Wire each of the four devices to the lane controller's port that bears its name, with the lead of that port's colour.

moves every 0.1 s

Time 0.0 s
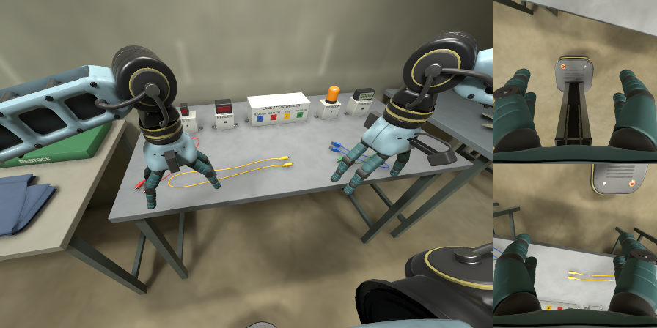C545 R568579319500600500407500462112t519434631i519566631m481566631r481434631e619530262 L470582312500600500592500538112t519566631i519434631m481434631r481566631e411538265 E478544

R499499498 L499500498
hold
R496501496499500502500
R490504493496500506500 L500499499
R482507488493500511500e500501501 L500499499
R474509483489500516500e500501502
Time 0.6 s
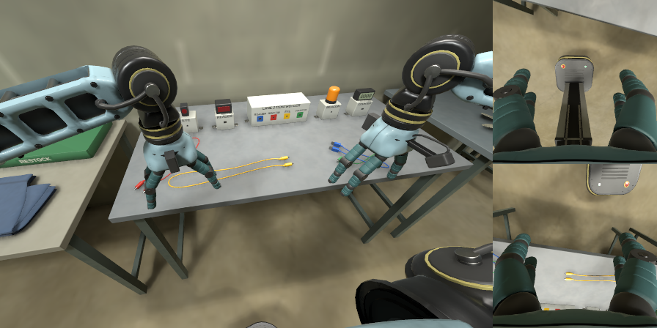C545 R566580317495600496408494462112t519434631i519566631m481566631r481434631e619531262 L470582312500600500592500538112t519566631i519434631m481434631r481566631e411538265 E478544

R466510477485501522500e500500500
R458508473482502527500e501502500
R450503471479505533500e501503500
R444496472477509538500e501504500
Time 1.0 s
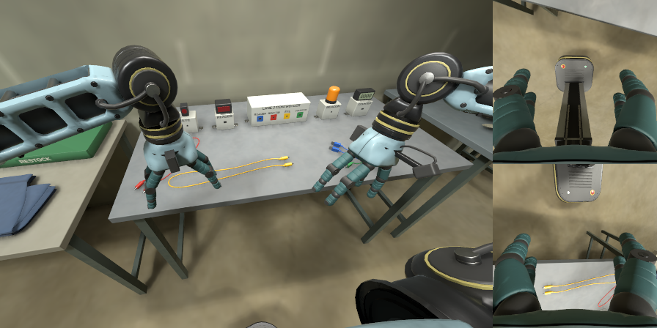C545 R554583310471594480412465467112t519434631i519566631m481566631r481434631e619531262 L470581312500600500592500538112t519566631i519434631m481434631r481566631e411538265 E478544

R440487476474515542500e502504499
R439477484472521546500e502504498
R442468497469528547500e502505499
R449462514466536547500e502505499
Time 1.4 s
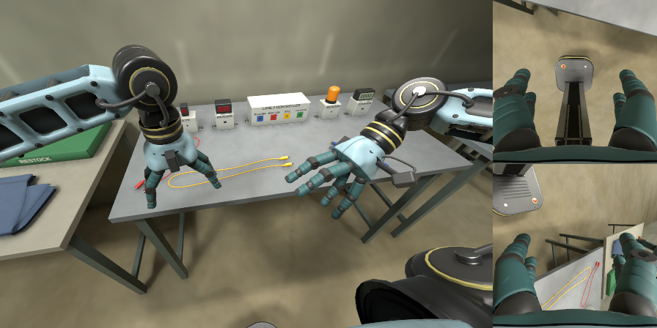C545 R537578303435568467430429492112t519434631i519566631m481566631r481434631e620532262 L471581312500600500592500538112t519566631i519434631m481434631r481566631e411538265 E478544

R460462533463543546500e503506498
R475467553461550542500e503506497
R492476571462555538500e503506497
R507486583467558531500e502506498
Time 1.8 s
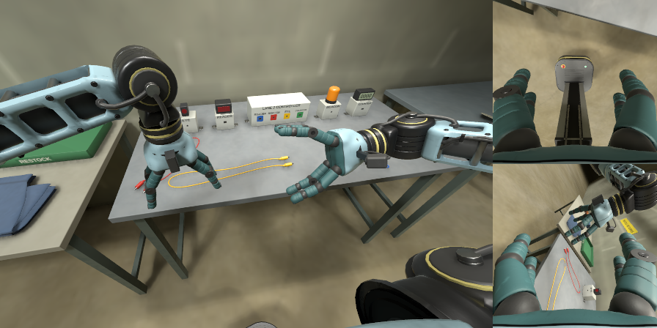C545 R524565317401514493484415550112t519434631i519566631m481566631r481434631e621533261 L471582312500600500592500538112t519566631i519434631m481434631r481566631e411538265 E478544

R517495588477559521500e502505498
R523504583485556507500e502505498
R526515571489550492500e502506499
R525529553492541476500e503509500
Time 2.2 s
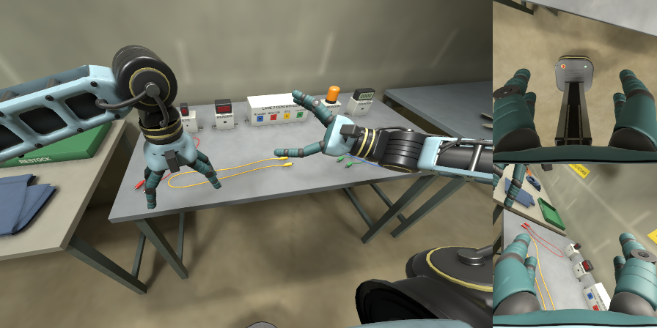C545 R529564344412502548531428562112t519434631i519566631m481566631r481434631e621535261 L470581312500600500592500538112t519566631i519434631m481434631r481566631e411538265 E478544

R522539532497526459500e504515502
R519543512504510445500e505520503
R517539495508493435500e506524504
R519531486511481432500e505525507
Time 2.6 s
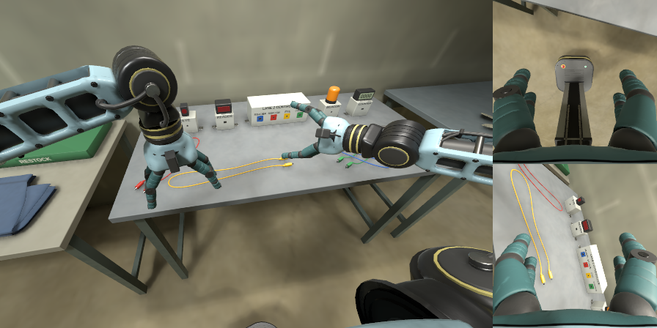C545 R536577353434538564506417555112t519434631i519566631m481566631r481434631e623540262 L471582312500600500592500538112t519566631i519434631m481434631r481566631e411538265 E478544

R521524479511472432500e504524510
R523518473509465435500e502522513
R525513468505460439500e501519515
R528509465501457443500e501518516
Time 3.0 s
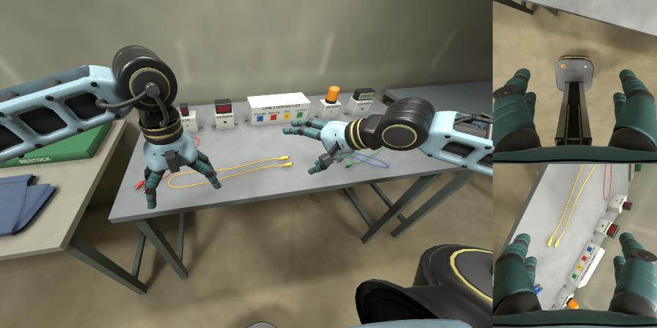C545 R543585346454572552436432536112t519434631i519566631m481566631r481434631e624546264 L470582312500600500592500538112t519566631i519434631m481434631r481566631e411538265 E478544

R533507463497456448500e500513514
R538508462492457454500e500510511
R542509462488460461500e500507506
R544510462484464467500e500503502
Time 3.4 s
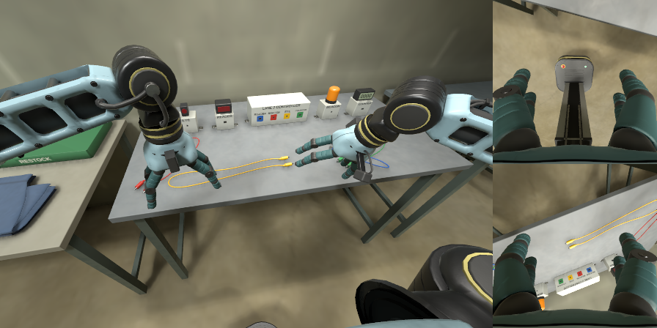C545 R554588334476592532403475500112t519434631i519566631m481566631r481434631e624550266 L471581312500600500592500538112t519566631i519434631m481434631r481566631e411538265 E478544

R543510464482469474500e500502499
R539509467482474479500
R533507471483479484500
R526505476486484488500
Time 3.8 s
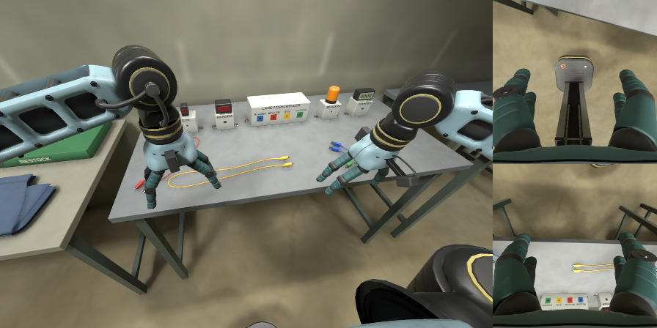C545 R567591324493599511404497472112t519434631i519566631m481566631r481434631e624550265 L470581312500600500592500538112t519566631i519434631m481434631r481566631e411538265 E478544

R519503482489489492500
R512501489493493495500
hold
hold
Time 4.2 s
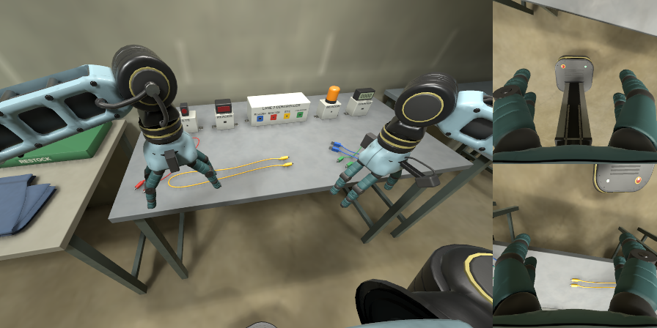C545 R572592319499600501407500463112t519434631i519566631m481566631r481434631e624549264 L470581312500600500592500538112t519566631i519434631m481434631r481566631e411538265 E478544

hold
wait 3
R499499498
R499499497
hold
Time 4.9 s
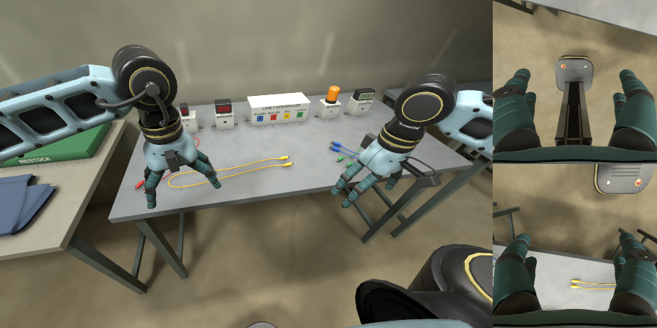C545 R572592319500600500408500462112t519434631i519566631m481566631r481434631e624549264 L470581312500600500592500538112t519566631i519434631m481434631r481566631e411538265 E478544

hold
hold
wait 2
L502500498500501498500
L506501497500502495500e498500499
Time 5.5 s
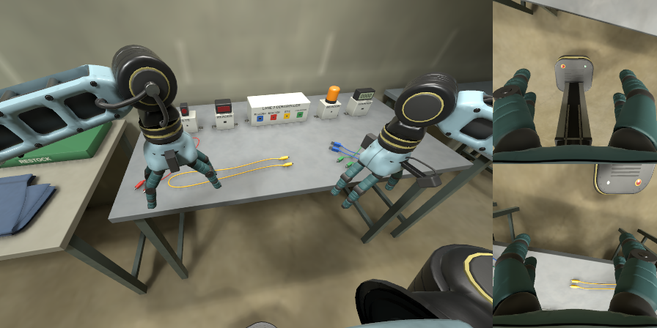C545 R572592319500600500408500462112t519434631i519566631m481566631r481434631e624549264 L471581312501600500593500538112t519566631i519434631m481434631r481566631e411538265 E478544

L513502495500504490500e495501497
L520503494500506484500e492501495
L528502492501508478500e490502494
L535500490501509472500e487503492
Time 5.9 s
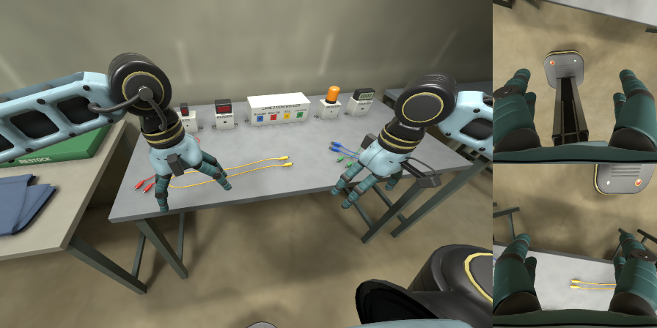C545 R572592319500600500408500462112t519434631i519566631m481566631r481434631e624549264 L478583310517599499594484532112t519566631i519434631m481434631r481566631e409538264 E478544

L542495489502509467500e485503490
L547489488503507461500e483504488
L550479489505505456500e481505486
L549469492507501452500e478507483
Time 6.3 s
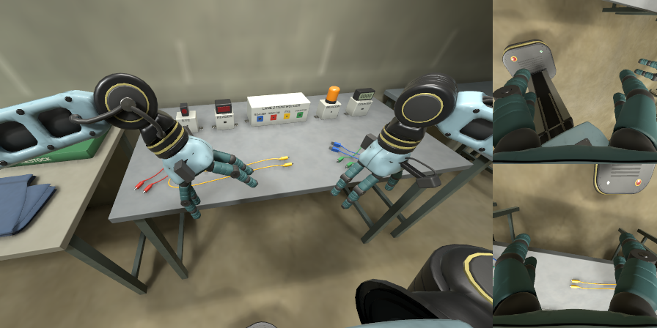C545 R572592319500600500408500462112t519434631i519566631m481566631r481434631e624549264 L493579307553585500582448523112t519566631i519434631m481434631r481566631e404539261 E478544

L545458498509496449500e477507481
L536447506509489447500e476508479
L524437515509480445500e476509477
L507427526506470444500e476509475
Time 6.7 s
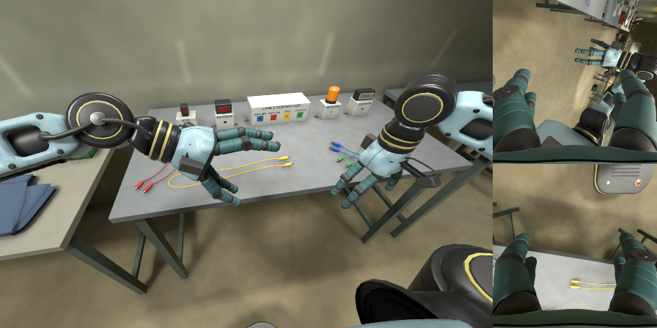C545 R572592319500600500408500462112t519434631i519566631m481566631r481434631e624549264 L505565309585551511548415522112t519566631i519434631m481434631r481566631e398540255 E478544

L487424536500460445500e477509474
L463430546492451448500
L437448553483443453500e478511472
L410473554473437458500e478513469
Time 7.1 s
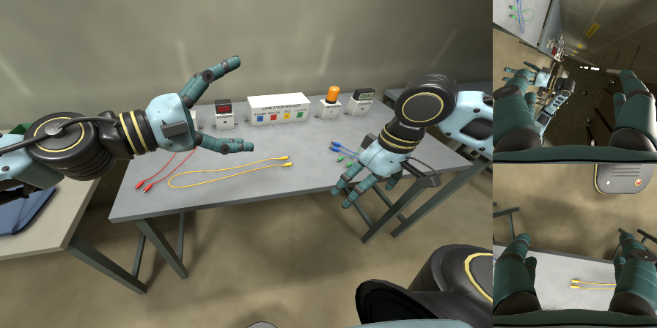C545 R572592319500600500408500462112t519434631i519566631m481566631r481434631e624549264 L496540324582499557475409534112t519566631i519434631m481434631r481566631e391542247 E478544

L387499547462435462500e477515464
L371522532452438464500e476516457
L363538511447442462500e477518451
R499499498500500500500 L358553486444445461500e478519441
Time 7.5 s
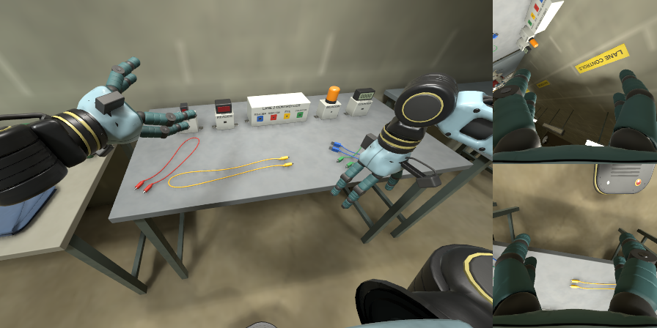C545 R572592319500600500408500462112t519434631i519566631m481566631r481434631e624549264 L456545336533513594422448534112t519566631i519434631m481434631r481566631e384547234 E478544

L354569458443446464500e481522430
L356581430444448471500e486522419
L369585406445453478500e494519414
L390580388446460483500
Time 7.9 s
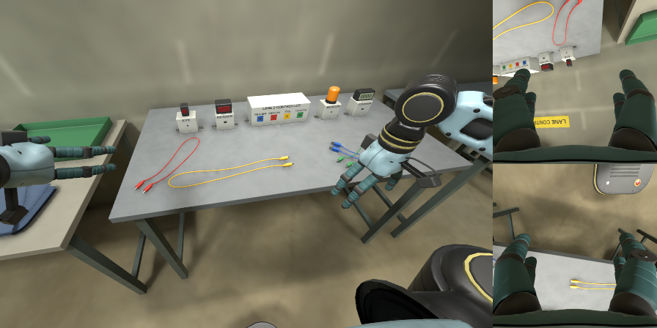C545 R572592319500600500408500462112t519434631i519566631m481566631r481434631e624549264 L413570316496560580401489503112t519566631i519434631m481434631r481566631e379554211 E478544

R500499499 L414570379448466486500
L438557376451472487500
L459543380455477487500e520495437
Re500500501 L475530388460481487500e523490445
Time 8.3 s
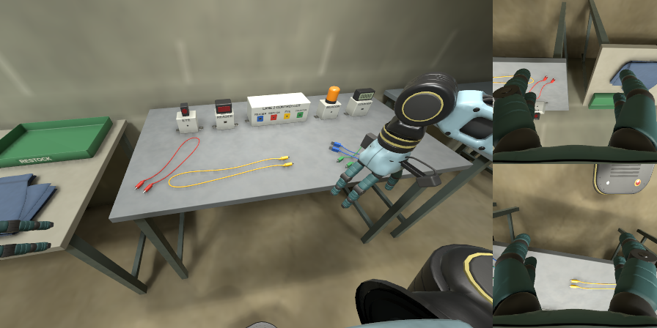C545 R572592319500600500408500462112t519434631i519566631m481566631r481434631e624550265 L393588279489591540403498477112t519566631i519434631m481434631r481566631e383555187 E478544

L487519399465485488500
L494511413470488490500
L499504429475491491500
L502501446480493493500
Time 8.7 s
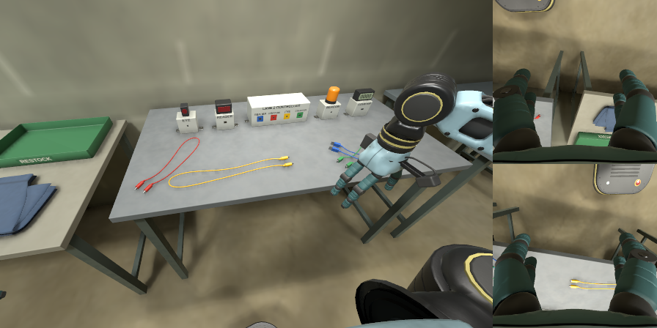C545 R572592319500600500408500462112t519434631i519566631m481566631r481434631e624550265 L391592253496599510406500465112t519566631i519434631m481434631r481566631e390552173 E478544

L503499462486496495500
L502499477
hold
L501499495498499499500
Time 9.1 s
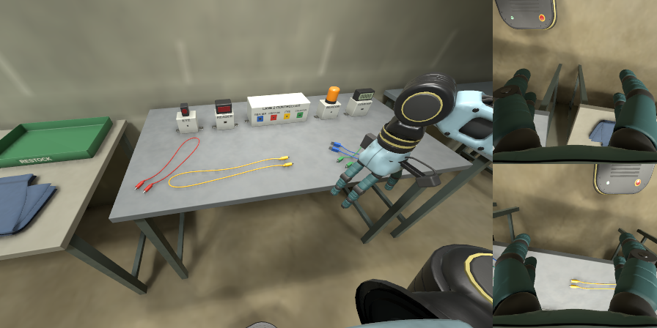C545 R572592319500600500408500462112t519434631i519566631m481566631r481434631e624550265 L392592245500600501407500462112t519566631i519434631m481434631r481566631e392550170 E478544

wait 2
L500500500
hold
R500497499 L500498500e500495501
R500492499e500492500 L500492499e501488500
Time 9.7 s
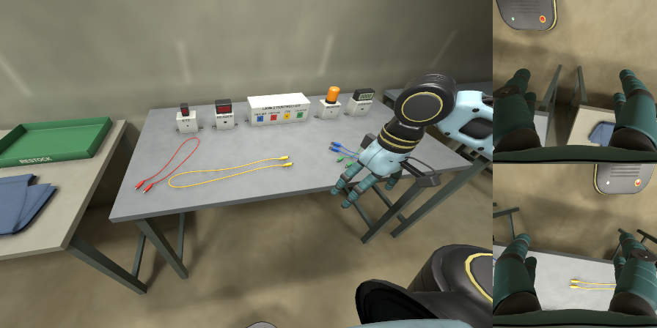C545 R572592319500600500408500462112t519434631i519566631m481566631r481434631e624550265 L392592245500600500408500462112t519566631i519434631m481434631r481566631e392550170 E478544

R500483499e500483500 L500483499e501480499
R501474499e500476500 L500473499e500474500
R501465499e500471501 L500465499e499470501
R501463499e500468501 L500463499e499468501
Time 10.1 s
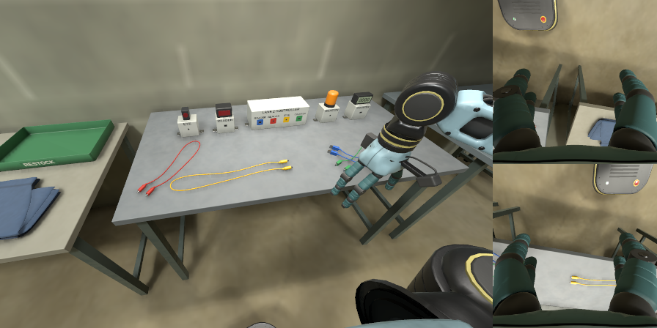C545 R572591319500600500408500462112t519434631i519566631m481566631r481434631e624550265 L392591245500600500408500462112t519566631i519434631m481434631r481566631e392550170 E478544

R500464500e500467501 L500464499e500467501
R500467500e500468501 L500467499e500468501
R500468500e500468501 L501468499e500469501
R500468499e500468500 L501468500e500468500
